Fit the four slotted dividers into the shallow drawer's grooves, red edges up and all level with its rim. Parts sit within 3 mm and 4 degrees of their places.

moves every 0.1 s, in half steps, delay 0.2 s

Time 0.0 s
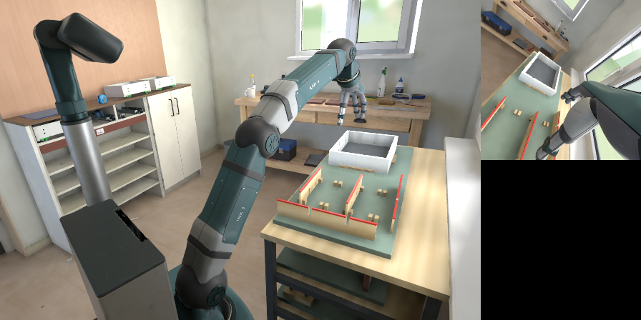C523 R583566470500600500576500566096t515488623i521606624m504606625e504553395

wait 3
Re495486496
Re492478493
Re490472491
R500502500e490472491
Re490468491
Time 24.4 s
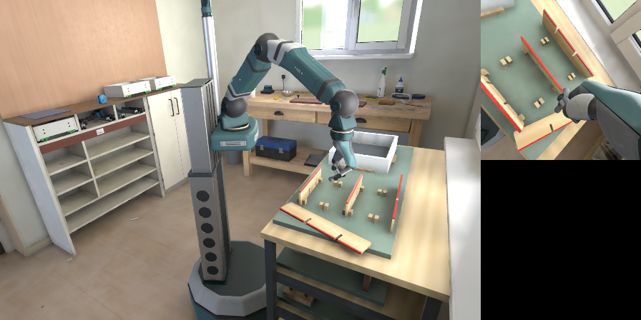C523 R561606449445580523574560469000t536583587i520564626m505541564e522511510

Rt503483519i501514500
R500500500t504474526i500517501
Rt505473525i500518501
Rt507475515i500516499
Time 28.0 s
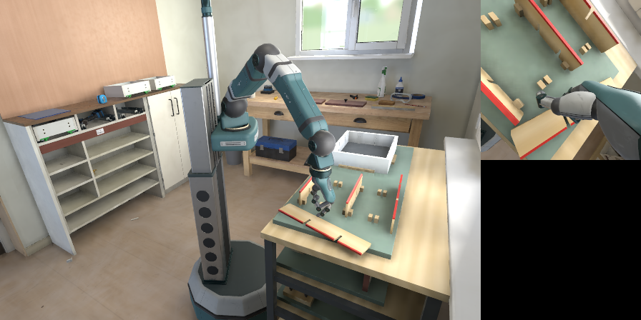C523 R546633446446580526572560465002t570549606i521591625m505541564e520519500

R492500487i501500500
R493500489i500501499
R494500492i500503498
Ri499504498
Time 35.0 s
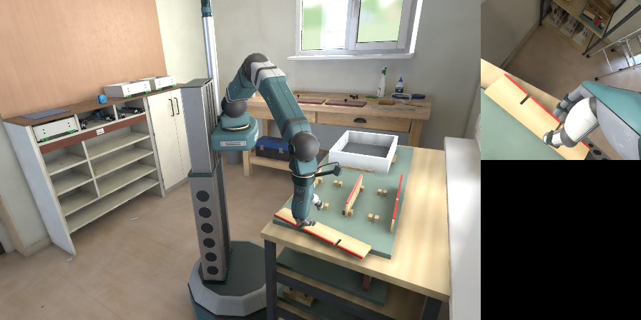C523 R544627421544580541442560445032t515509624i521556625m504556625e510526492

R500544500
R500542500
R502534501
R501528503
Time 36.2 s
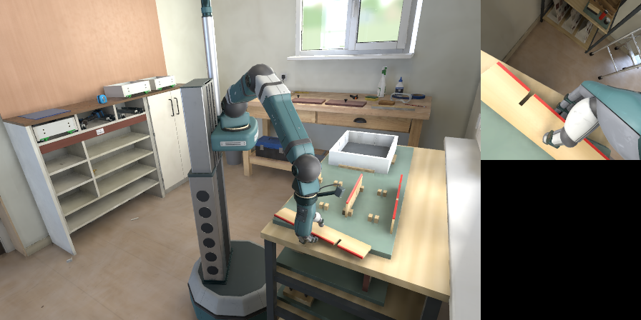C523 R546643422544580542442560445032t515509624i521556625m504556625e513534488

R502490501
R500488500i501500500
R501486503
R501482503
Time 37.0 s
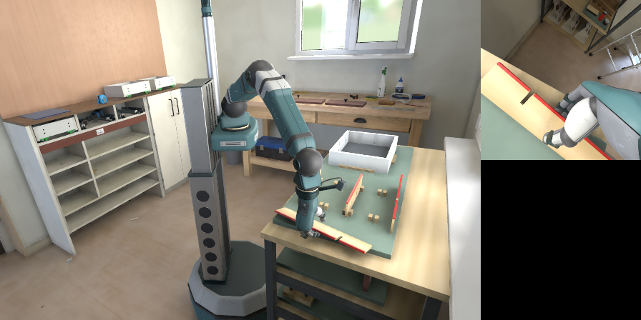C523 R547638423544580541442560445032t515509624i522556626m504556625e513530490

R506484506
R506484506
R506486506
R506488506
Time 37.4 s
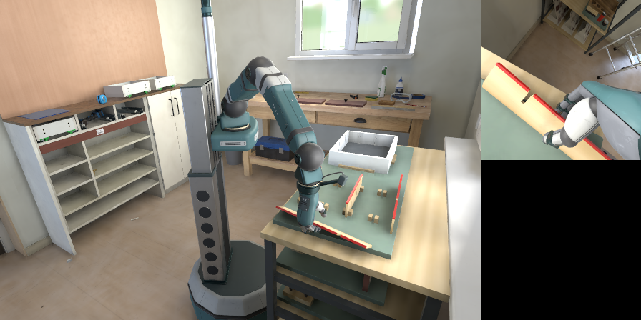C523 R548635424544580541442560445032t515509624i521555626m504556625e513528491

R506490506
R506490506
R506492506
hold
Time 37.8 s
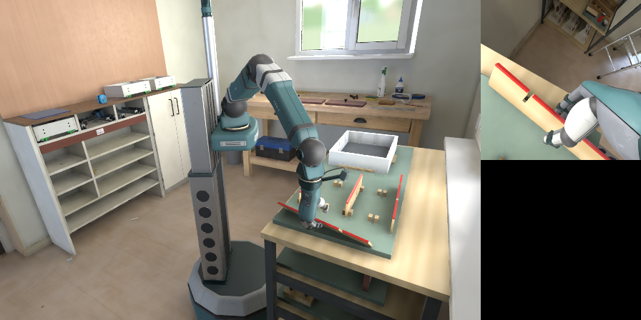C523 R550632426544580541442560445032t515509624i521555626m504556625e514526493

R501498503
hold
hold
hold
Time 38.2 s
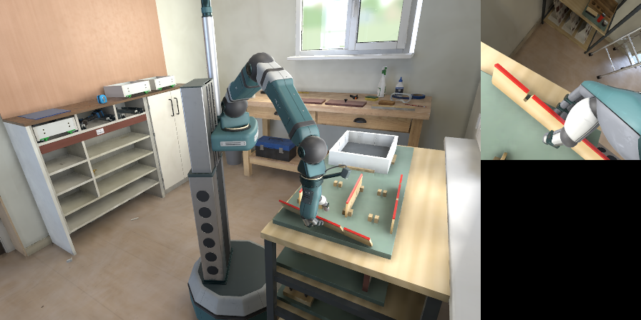C523 R551631426544580541442560445032t515509624i521555626m504556625e514525493

Rt500516500
hold
hold
hold
hold
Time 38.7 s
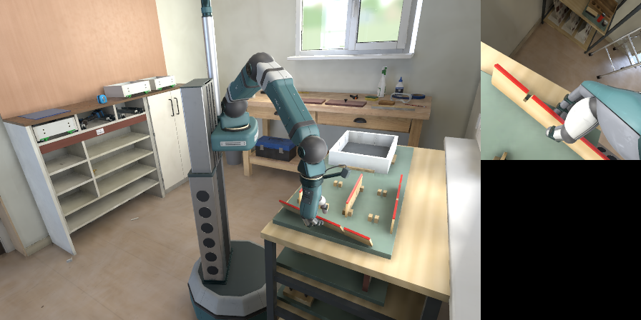C523 R551631426544580541442560445019t515522625i521555626m504556625e514525493

hold
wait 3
R502498501
R503496503
R506494506
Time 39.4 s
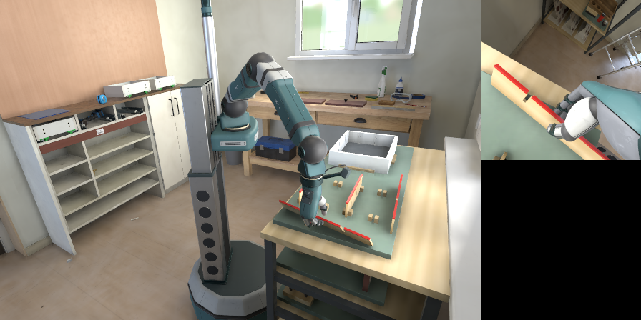C523 R551631426544580541442560445016t515525625i521555626m504556625e514525493

R508494509
R508494509
R508494507
R510496507
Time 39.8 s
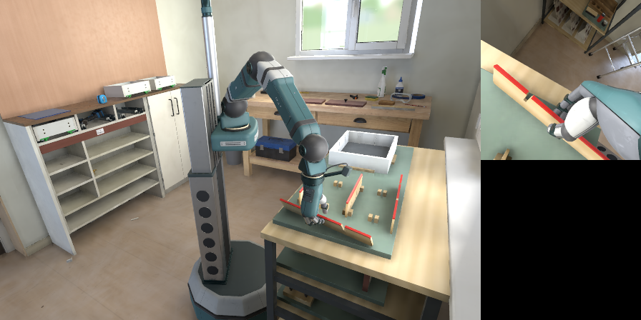C523 R552630427544580541442560445016t515525625i521555626m504556625e515524494

R510498509
R508500509
R506502506
R505502506
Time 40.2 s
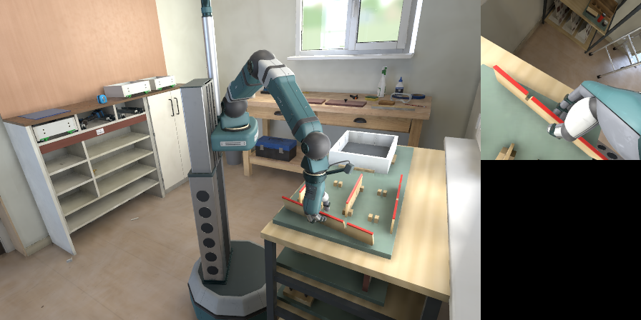C523 R554629429544580541442560445016t515525625i521555626m504556625e515523495

R505502506
R505502504
R505502504
hold
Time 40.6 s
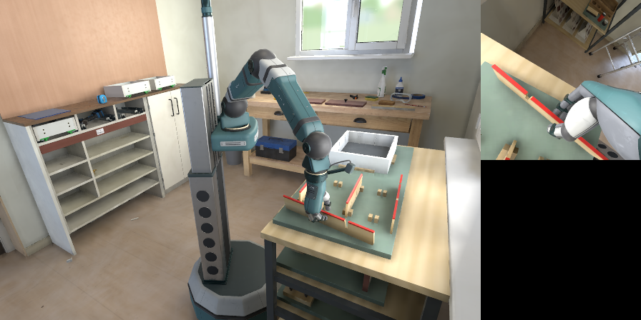C523 R555630430544580541442560445016t515525625i521555626m504556625e516523496

R501500503
hold
hold
hold
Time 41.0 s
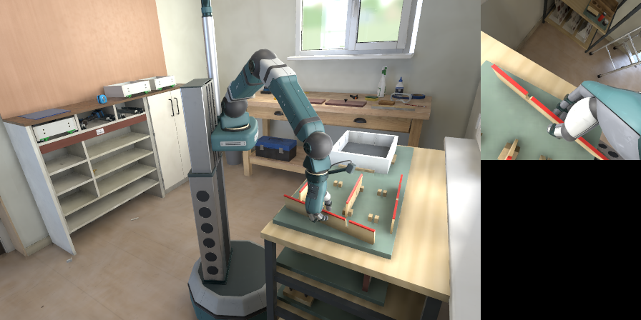C523 R555630431544580541442560445016t515525625i521555626m504556625e516523496

R502498501
R503498503
R505498504
R505500506
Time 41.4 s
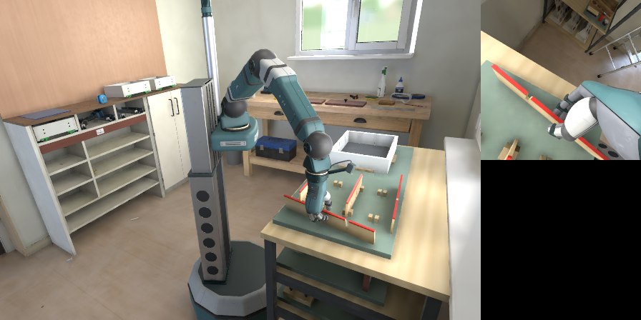C523 R556630431544580541442560445016t515525625i521555626m504556625e516523496

R505500506
hold
R503500503
R503500503
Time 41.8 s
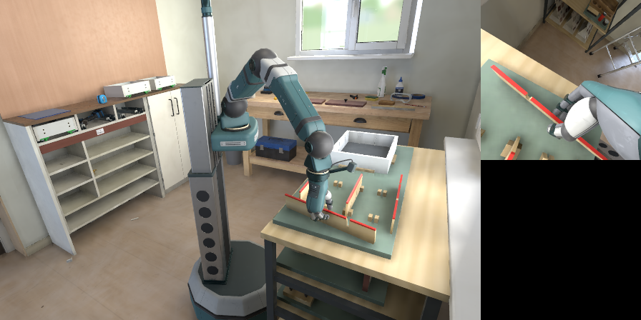C523 R557630432544580541442560445016t515525625i521555626m504556625e517522496

hold
hold
hold
R501500503
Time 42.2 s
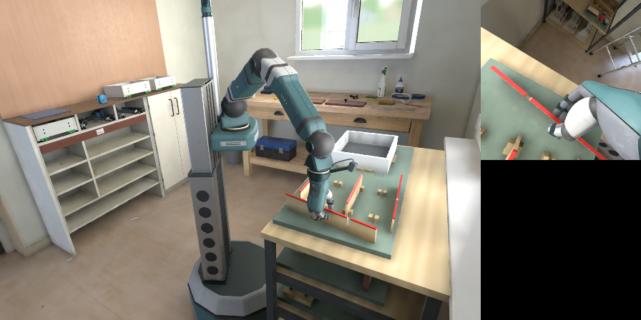C523 R557630432544580541442560445016t515525625i521555626m504556625e517522497

R501498503
R501498503
R501498503
R503500503
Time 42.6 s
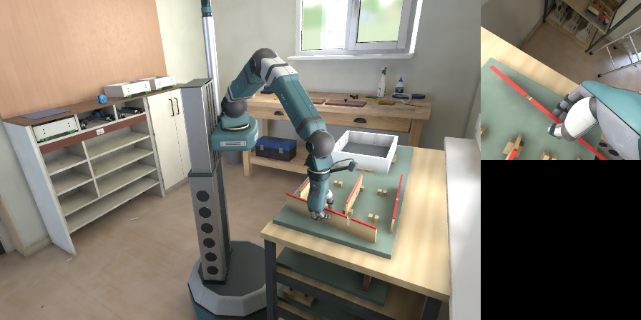C523 R557630433544580541442560445016t515525625i521555626m504556625e517522497

R505500504
hold
hold
R502500501
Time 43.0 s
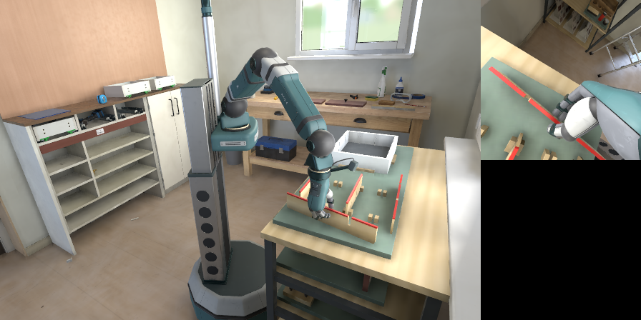C523 R558630433544580541442560445016t515525625i521555626m504556625e518522497

hold
hold
hold
R498496499
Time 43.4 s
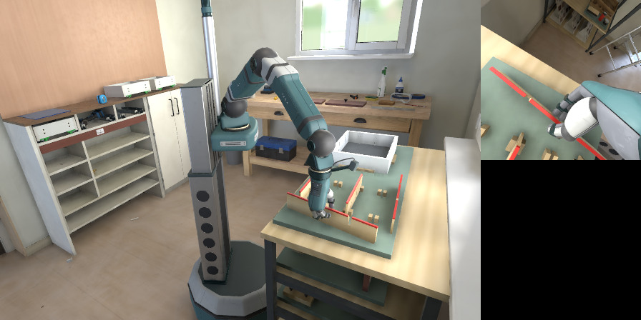C523 R558630433544580541442560445016t515525625i521555626m504556625e518522497

R498492499
R498486499
R496480499
R495472496500502500500
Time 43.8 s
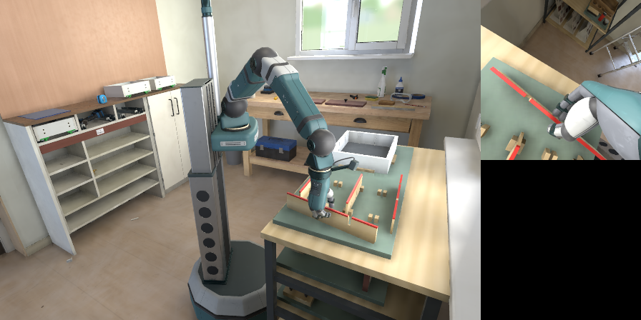C523 R558629433544580541442560445016t515525625i521555626m504556625e518521497

R494466494
R494464494500502500500
R494466494
R495472494
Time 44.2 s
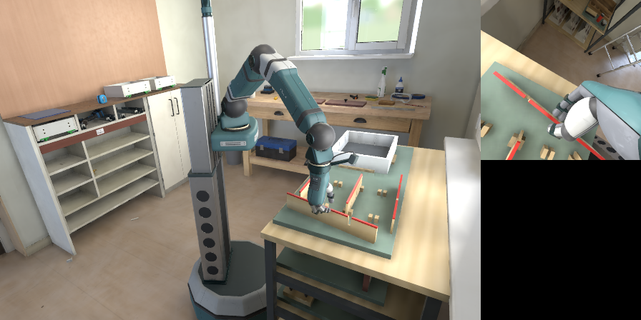C523 R557624433544580541442560445016t515525625i521555626m504556625e516519499

R499482497
R500492500
hold
hold
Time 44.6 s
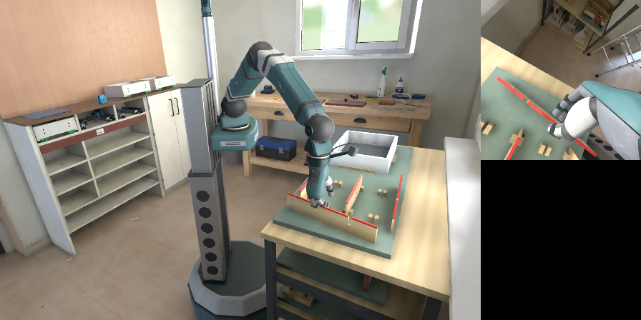C523 R556618432544580541442560446016t515525625i521555626m504556625e515517500

Rt508507500i500509500m501490493
Rt516517499m501482489
Rt516516499i500509500m501482488
Rt513511498i500504500m500484486
R500498500t511504498m500486485
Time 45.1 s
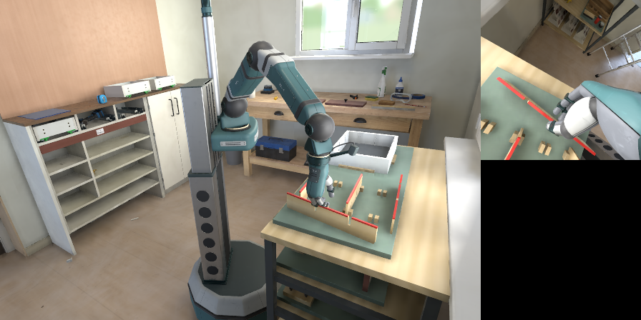C523 R556618432544580541442560446009t522530625i521561625m505547620e515517500

Rt510501498m500490487
Rt509500498m500494489
Rt508500498m500498492
Rt508500498m500499493
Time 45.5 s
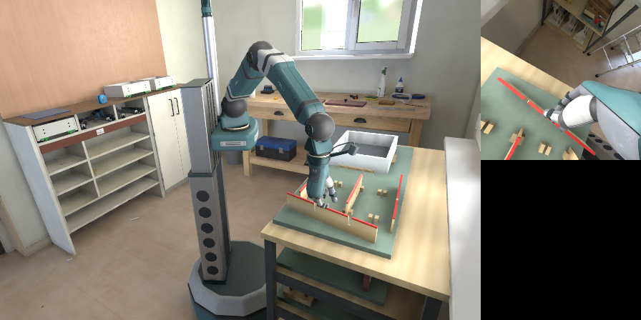C523 R556617432544580541442560446000t538541623i521565626m505528602e515517500

Rt508500498m500500493
Rt508500498m500500493
Rt508501498m500501494
Rt508501497m500501494
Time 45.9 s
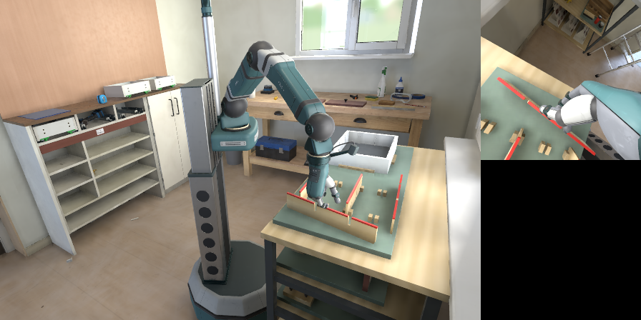C523 R556617432544580541442560446000t548541620i521565626m505526592e515517500

R499488504500492500500t508501497m500502494
R498478508500480500500t508501496m500502494
R497478516500460500500t508501496m500502494
R495486522500442500500t508502496m500502494
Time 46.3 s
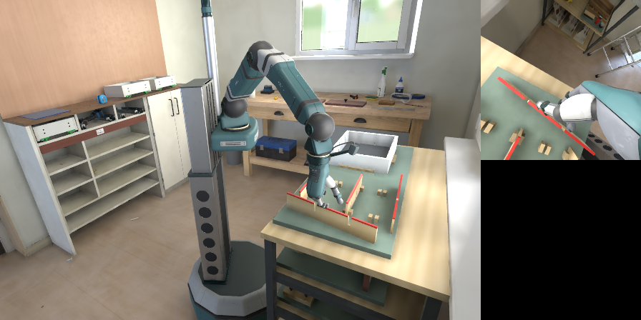C523 R556617432544580541442560445000t557542617i521565626m505527585e515516500

R490494526500422500500t507502495m500503494
R485498529500410500500t507502495m500503495
R483498528500404500500m500503495
R481498528500402500500m500504495
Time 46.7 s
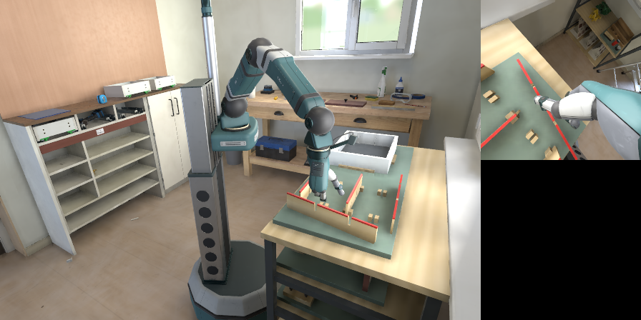C523 R554613437524580555469560426000t568544612i521565626m505530576e514514502

R478500523500406500500m500504495
R478500518502414501500m500504495
R482504511502432501500m500504496
R487508507500450500500m500504496
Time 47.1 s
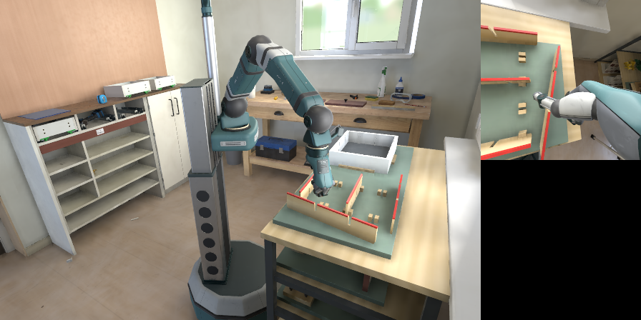C523 R549613442483580557523560423000t573545608i521565626m505535569e514512504

R494512505500470500500
R497512503500486500500
R499512502
R500508500
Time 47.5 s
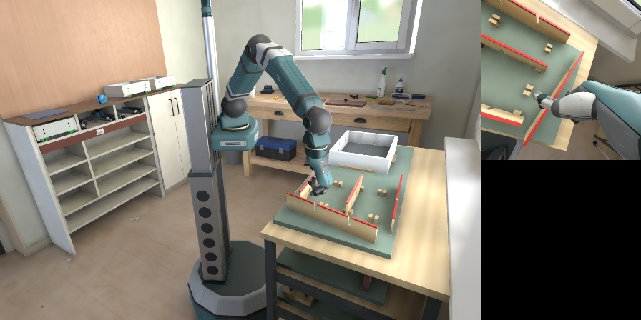C523 R545615444463580547550560437000t573545608i521565626m505540564e514512504

R500504500
R500502500
R500502500
hold
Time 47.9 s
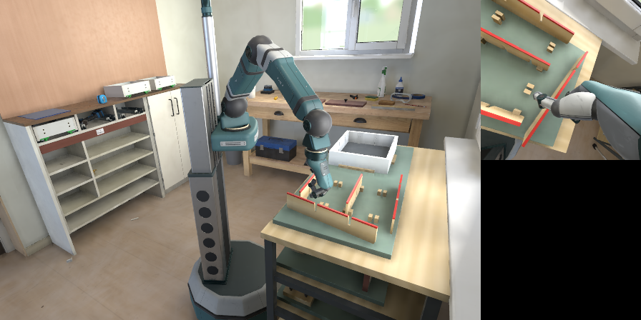C523 R545616444462580546551560438000t573545608i521565626m505540564e515512504

hold
hold
R497506497500502500500
R493512496
R495526496500502500500
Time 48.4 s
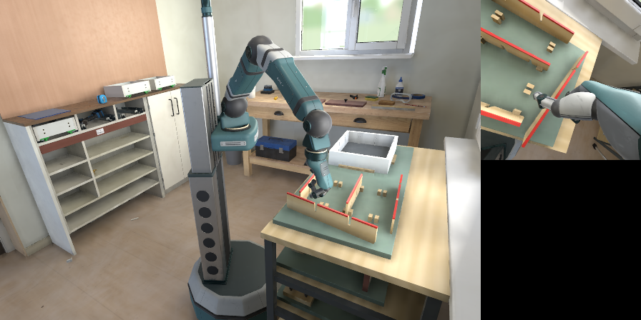C523 R545617444462580547551560438000t573545608i521565626m505540564e515512504

R498538499
R500546500
R500548500
R501542503
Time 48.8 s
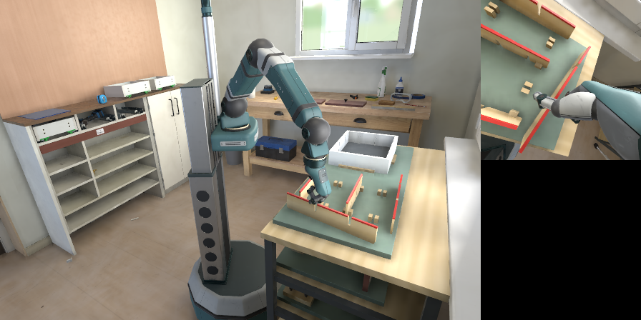C523 R544623443462580547550560438000t573545608i521565626m505540564e515515502

R505532504
R505518504500498500500
R503508503
hold
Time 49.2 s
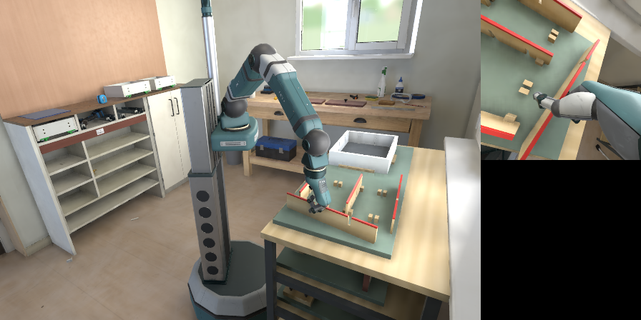C523 R545631444462580547550560438000t573545608i521565626m505540564e517519499

hold
hold
Rt476521498
Rt471532490
Rt475530487
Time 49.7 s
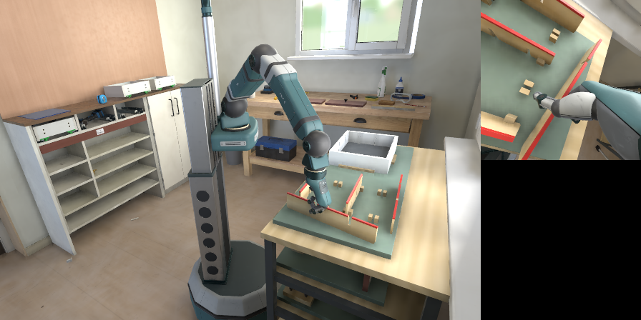C523 R545631444462580547550560438000t573545608i521565626m505540564e517519499

Rt487520482
Rt493511484
Rt491509484
Rt492508484i501498499
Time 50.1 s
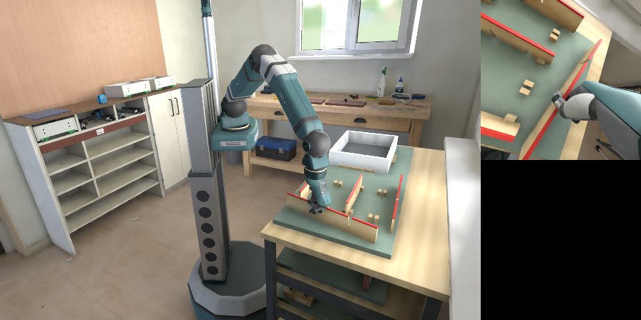C523 R545631444462580547550560438000t544576598i521565626m505540564e517519499

Rt492507485i502497499
Rt493507488i503496499
Rt494507491i504495500
Rt494507491i504495500
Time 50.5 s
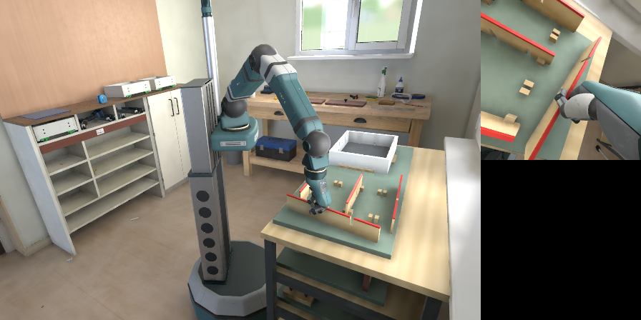C523 R545631444462580547550560438000t540580589i520565625m505540564e517519499

hold
hold
R500496500
R500494500
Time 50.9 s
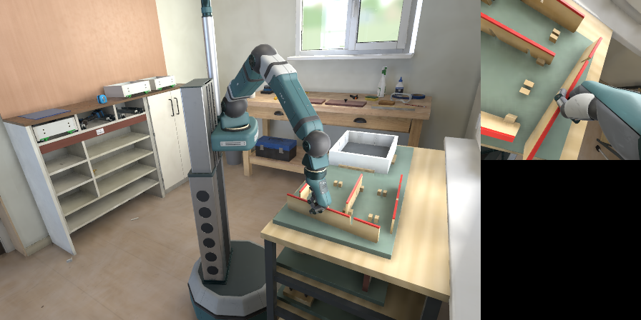C523 R545631444462580547550560438000t541580590i521565626m505540564e517519499

R500490500
R500490500
R500490500
R500492500
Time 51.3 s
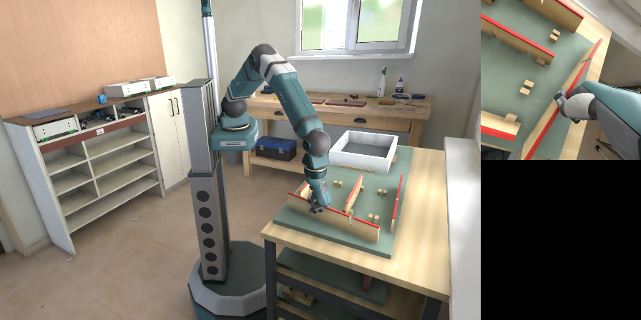C523 R545630444462580547550560438000t541580590i522565626m505540564e517519499

hold
hold
hold
R500486500
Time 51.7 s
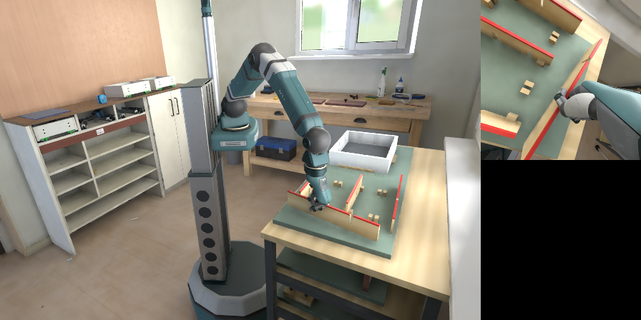C523 R545629444462580547550560438000t541580590i522565626m505540564e517518500

R500470500
R500442500
R502422501
R506414502498498499500
R514424509500494500500
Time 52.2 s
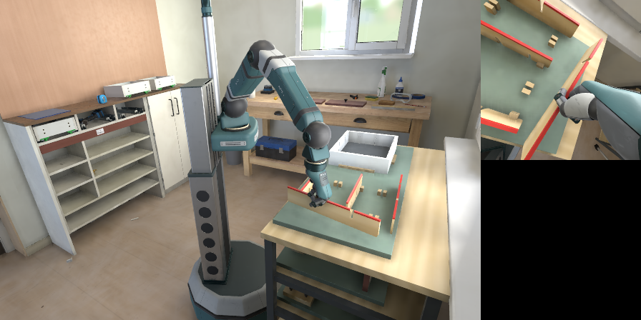C523 R545623444462580547550560438000t541580590i522565626m505540564e516515502

R532446518500488500500
R554470529500480500500
R579490543500468500500
R595498559500460500500
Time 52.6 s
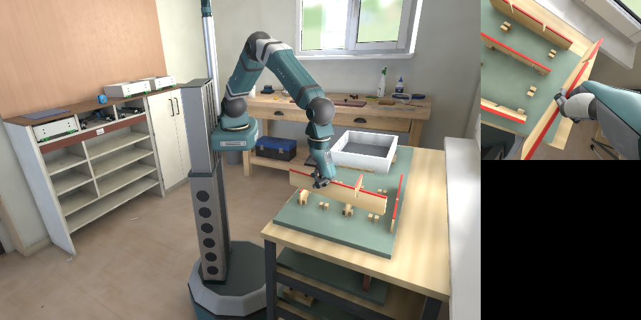C523 R548608446460580545553560440000t541580590i522565626m505540564e515509508

R602500570500458500500
R602500576500458500500
R598500583500456500500
R594500588500456500500
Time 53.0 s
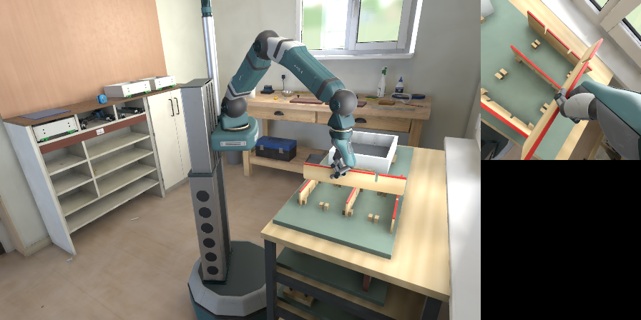C523 R566606456450580533567560456000t541580590i522565626m505540564e523509513

R588500593500456500500
R585500596500456500500
R580500598500456500500
R577500604498456499500
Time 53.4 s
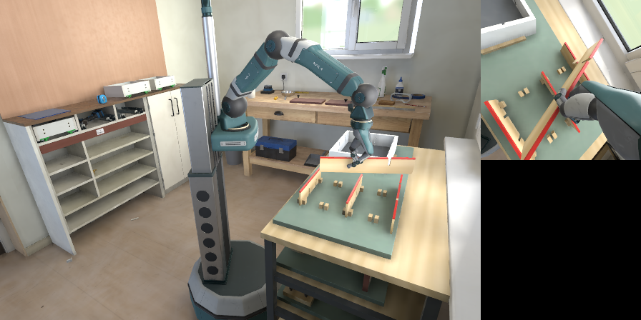C523 R586606474442580515577560480000t541580590i522565626m505540564e533509521

R569498607499456497500
R566498611498456499500
R559500613500456500500
R556500616500456500500
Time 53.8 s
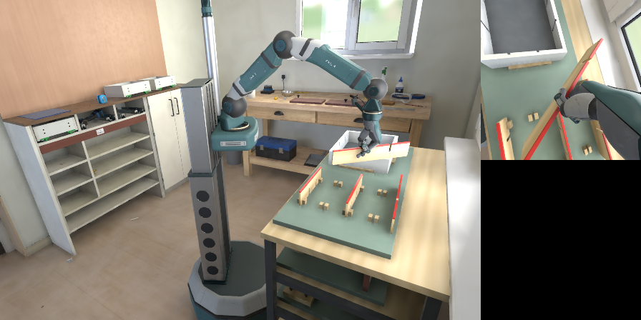C523 R602606494440580495580560505000t541580590i522565626m505540564e540510531

R548500620500456500500
R541500624500456500500
R535500624500456500500
R530500625501456498500
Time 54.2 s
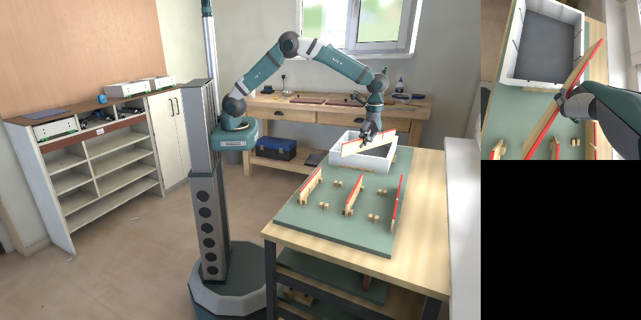C523 R614606518445580477574560531000t541580590i522565626m505540564e546510542

R523500620501460498500
R515500612500462500500
R510502589500470500500
R505506564500478500500
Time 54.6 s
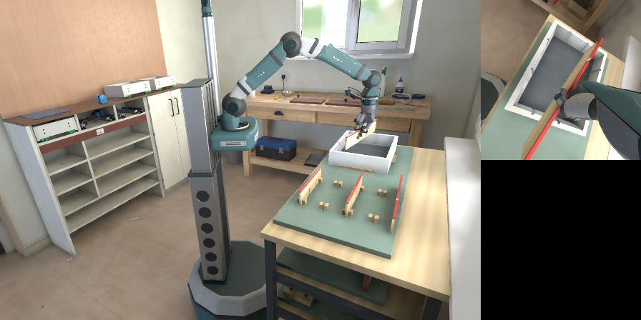C523 R621606543455580460561560552000t541580590i522565626m505540564e549511554

R502508534501488498500
R502510515
R501510504500500500500
R500508500
